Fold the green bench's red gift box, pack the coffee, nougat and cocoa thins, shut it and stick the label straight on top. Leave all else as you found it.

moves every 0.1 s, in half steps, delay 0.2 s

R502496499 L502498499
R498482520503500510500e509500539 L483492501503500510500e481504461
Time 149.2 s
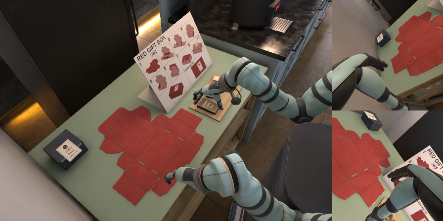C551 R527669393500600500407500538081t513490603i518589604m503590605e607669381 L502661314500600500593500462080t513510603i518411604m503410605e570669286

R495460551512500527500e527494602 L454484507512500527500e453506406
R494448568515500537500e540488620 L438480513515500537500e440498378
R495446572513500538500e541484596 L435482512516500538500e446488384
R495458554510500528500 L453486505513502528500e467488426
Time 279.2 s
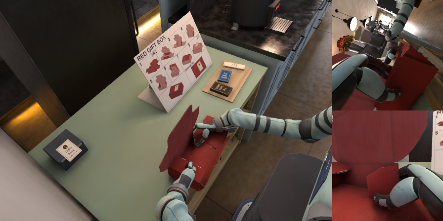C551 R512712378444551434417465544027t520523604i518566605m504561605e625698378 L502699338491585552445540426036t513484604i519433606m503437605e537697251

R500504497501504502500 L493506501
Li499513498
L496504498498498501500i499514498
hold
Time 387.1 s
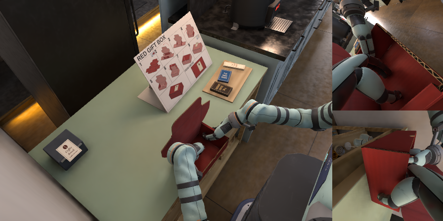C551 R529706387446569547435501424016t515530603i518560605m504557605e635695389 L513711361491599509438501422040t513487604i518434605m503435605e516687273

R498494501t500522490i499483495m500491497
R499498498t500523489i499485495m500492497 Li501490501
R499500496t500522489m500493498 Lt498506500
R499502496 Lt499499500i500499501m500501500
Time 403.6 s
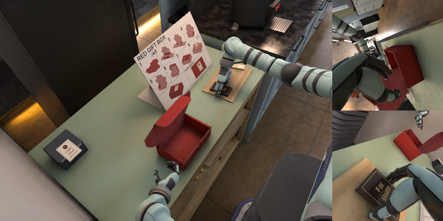C551 R552709451500600500445500416070t513498604i517580605m504580605e613664421 L483686338459548578411499454034t512484604i518437605m503437606e528694251

Ri500494500m500495500
Rt500505500i500494500m500495500
Rt500506500i500494500m500495500
Ri500494500m500495500
Rt500501500i500499500m500495500
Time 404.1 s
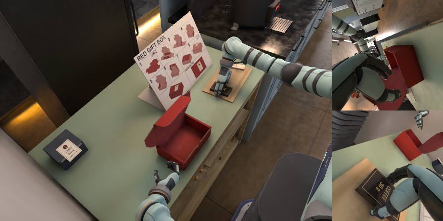C551 R552709451500600500445500416060t513503604i517575605m504576605e613664421 L483686338459548578411499454034t512484604i518437605m503437606e528694251

Rt500504500i500498500m500499500
Rt500510500i500494500m500499500
Rt501516500i500491500m500498500
R502492499i500490500m500496500
R500470497t501515499m500495499
R498444491500504500500i500489499
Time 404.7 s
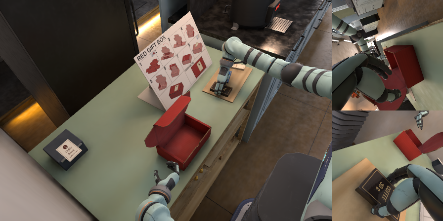C551 R552709451500600499445500416054t513506605i518572605m504573605e613664421 L483686338459548578411499454034t512484604i518437605m503437606e528694251

R494428474500524500500
R489428455500546500500e554520497
R484444440500562500500
R481464433498570501500
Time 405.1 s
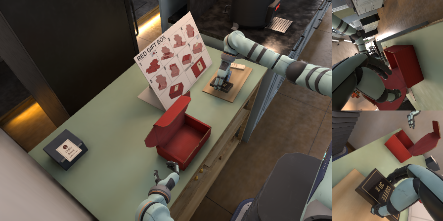C551 R551697447501600500435501424053t513506605i518571605m504572605e618663423 L483686338459548578411499454034t512484604i518437605m503437606e528694251

R476476424498572501500
R472482416498574501500e525536474
R469488412498572501500e505536472
R464492410498572501500e487530475
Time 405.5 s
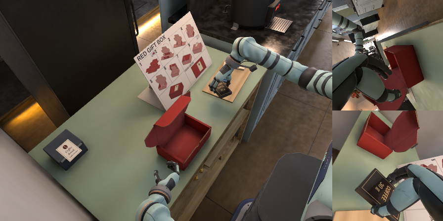C551 R547691434501600501408502461053t513506605i518571605m504572605e630669419 L483686338459548578411499454034t512484604i518437605m503437605e528694251

R460494408498572501500e463528474
R456496409500572503500e439530467
R454498413501572502500e417532457
R451498419500568500500
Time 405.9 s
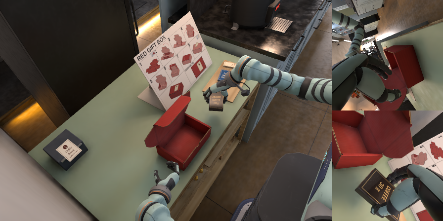C551 R537690412501600500402501522053t513506605i518571605m504572605e627676414 L483686338459548578411499454034t512484604i518437605m503437606e528694251

R444496417500546500500
R437496415500520500500
R436498413500506500500
R435500416
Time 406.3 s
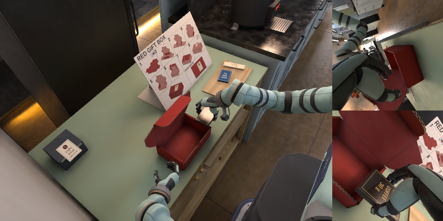C551 R525690394501600500420501559053t513506605i518571605m504572605e608683402 L483686338459548578411499454034t512484604i518437605m503437606e527694251

R432512434
R435530455e453470497
R454546479e476476515
R476558499e499492514
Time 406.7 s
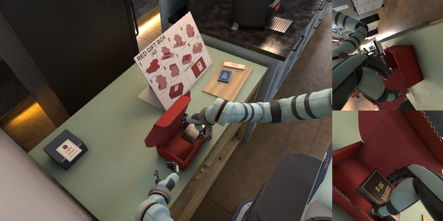C551 R510692378501600500421501561053t513506605i518571605m504572605e591681390 L483686337459548578411499454034t512484604i518437605m503437606e528694251

R489560506e510500512
R497554505
R501542504
R504528505
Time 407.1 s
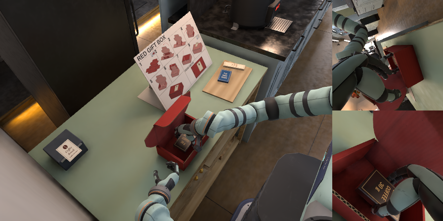C551 R504705376501600500421501561053t513506605i518571605m504572605e588679392 L483686338459548578411499454034t512484604i518437605m503437606e527694251

R503514503
hold
hold
hold
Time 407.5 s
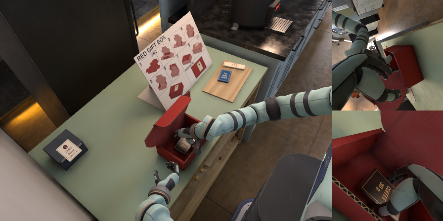C551 R504711377501600500420501561053t513505604i518571605m504572605e590679393 L483686337459548578411499454034t512484604i518437605m503437606e527694251

hold
R504498502
hold
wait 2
R501498502t501508500i499495500m500498500
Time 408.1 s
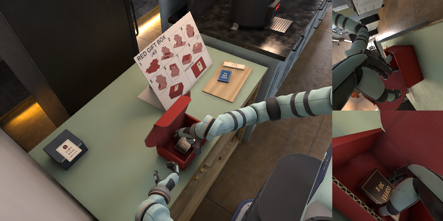C551 R504711377501600500420501561054t513505604i518571605m504572605e590680393 L483686337459548578411499454034t512484604i518437605m503437605e527694251

Rt500499500i500499500m500499500
Ri500501500m500501500
Rt500499500i500502500m500502500
Rt500499500i500503500m500503500
Rt500498500i500503500m500504500
Rt500496500i500506500m500506500
Rt500497500m500507500
Rt500499500i500503500
Rm499504501
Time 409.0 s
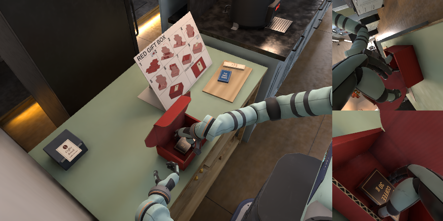C551 R504711377501600500420501561061t513501604i518575605m504575605e590679393 L483686337459548578411499454034t512484604i518437605m503437605e527694251

R506476501
R508442501
R519420505m500498500e495492504
R536416512e505496509
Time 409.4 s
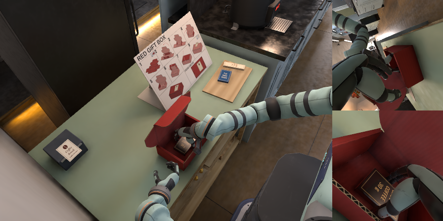C551 R504709377501600500420501561067t513500604i518578605m503581605e590679393 L483686337459548578411499454034t512484604i518437605m503437605e527694251

R553430529m500497500e521506516
R571456551e546514527
R577478568m500499500e566512539
R576490580e575504547
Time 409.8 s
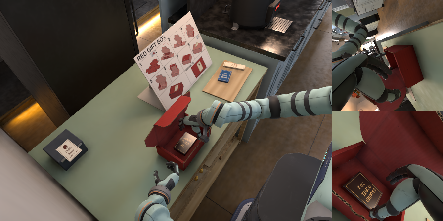C551 R509694379500600499420500560066t513500604i518578605m503579605e592679395 L483686337459548578411499454034t512484604i518437605m503437606e528694251

R574496587500512500500e574502542
R571498595500530500500e565504529
R566498601502542499500e554502518
R562498607502546499500e547498516
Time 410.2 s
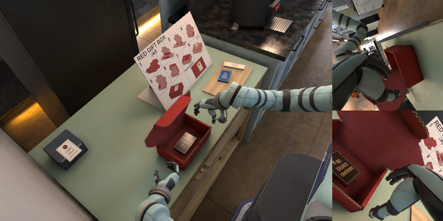C551 R525690394500600499421500561065t513500604i518578605m503578606e608681404 L483686338459548578411499454034t512484604i518437605m503437606e527694251

R562498610500544497500e541494518
R561500611500542497500e538490521
R556500612502540499500e536484522
R555498613503538500500e533480524
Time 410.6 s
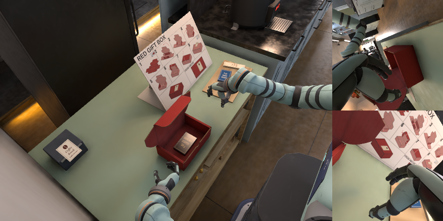C551 R541690420500600499446501584065t513500604i518578605m503578606e619681408 L483686337459548578411499454034t512484604i518437605m503437606e527694251

R558500613502538499500e530478524
R558502613502538499500e525476524
R555500613503538500500
R555502613503538500500
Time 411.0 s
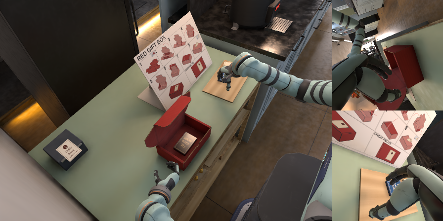C551 R551690442500600499469501595065t513500604i518578605m503578606e627677413 L483686338459548578411499454034t512484604i518437605m503437606e527694251

R553504614502540499500
R553506614502544499500
R552514610503546500500
R551524606504548499500e474462524
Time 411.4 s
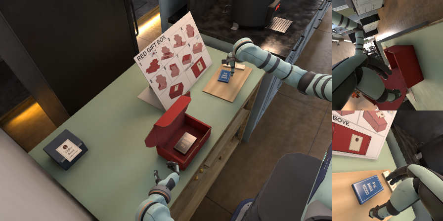C551 R564692470500600498502502600065t513500604i518578605m503578605e629672418 L483686338459548578411499454034t512484604i518437605m503437606e528694251

R539522579504538499500e473466520
R521508537504520499500
hold
hold
